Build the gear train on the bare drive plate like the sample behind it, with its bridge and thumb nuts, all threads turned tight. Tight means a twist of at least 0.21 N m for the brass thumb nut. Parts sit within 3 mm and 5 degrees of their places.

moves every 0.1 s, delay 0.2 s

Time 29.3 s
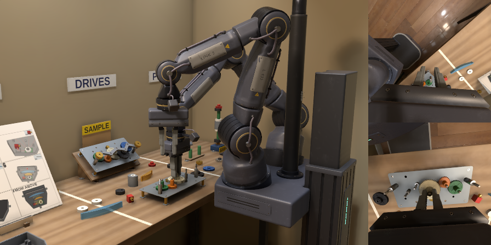C511 R495616586500600500440500420013e545510623 L491578526500600500400500490023e562487534

R501503501
R501501501
hold
hold
R501500500500500500510
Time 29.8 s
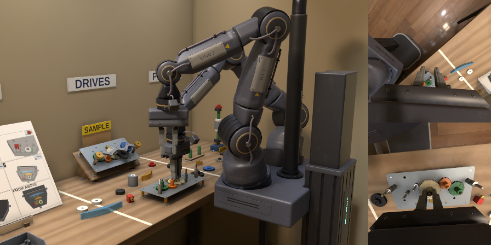C511 R495618586500600500440500420013e544511623 L491578526500600500400500490023e562487534

hold
hold
hold
hold
hold
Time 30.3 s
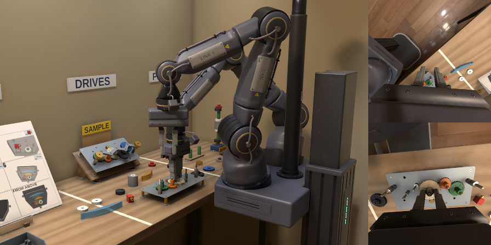C511 R495618586500600500440500420023e544511623 L491578526500600500400500490023e562487534

R502486501
R503473503500500500515
R508470516
R514477531
R519486540
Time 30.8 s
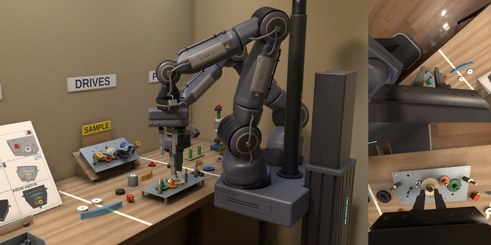C511 R496609589500600500440500420028e549506626 L491578526500600500400500490023e562487534

R521494544e520486530
R521498545e520489531
R520499544
R520502545
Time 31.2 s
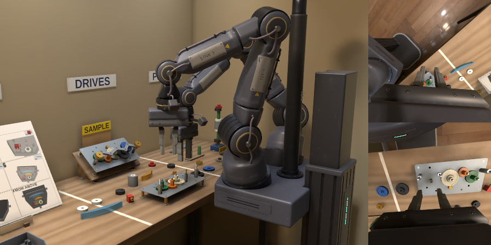C511 R505605607500600500440500420038e558499639 L491578526500600500400500490023e562487534

R521506545
R518513537
R514519529
R509522518
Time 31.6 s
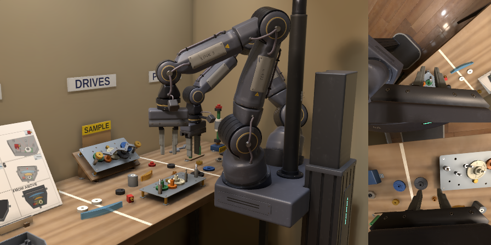C511 R513608626500600500440500420038e566497649 L491578526500600500400500490023e562487534

R505519508
R502511502
R501503500
hold
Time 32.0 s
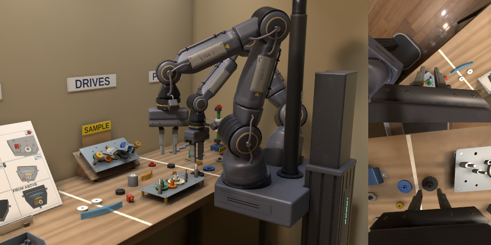C511 R515616631500600500440500420038e563499651 L491578526500600500400500490023e562487534

hold
R502508498
R502518496
R502522497
R501520499
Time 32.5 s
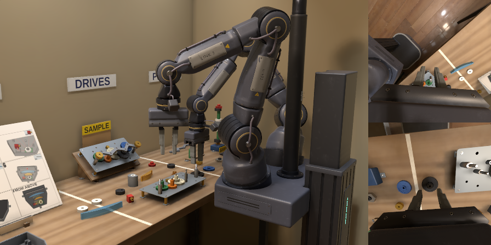C511 R515619630500600500440500420038e560501650 L491578526500600500400500490023e562487534

R501515500
R501510500
R501505500
hold
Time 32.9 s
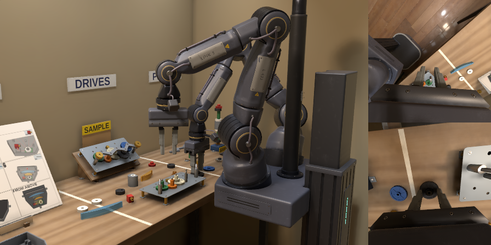C511 R515627630501600500440500420038e555504649 L491578526500600500400500490023e562487534

hold
R501499500500500501462
hold
hold
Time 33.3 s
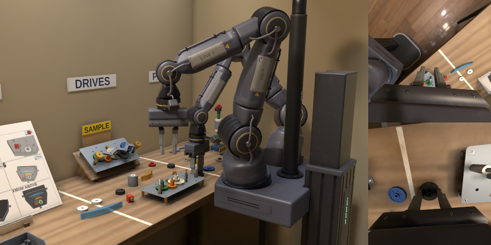C511 R515628630500600500440500420038e555504649 L491578526500600500400500490023e562487534

hold
hold
hold
hold
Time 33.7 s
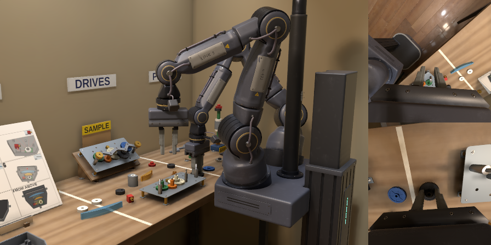C511 R515628630500600500440500420020e555504649 L491578526500600500400500490023e562487534

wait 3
R501486500
R501471500
R500460497
R499456492
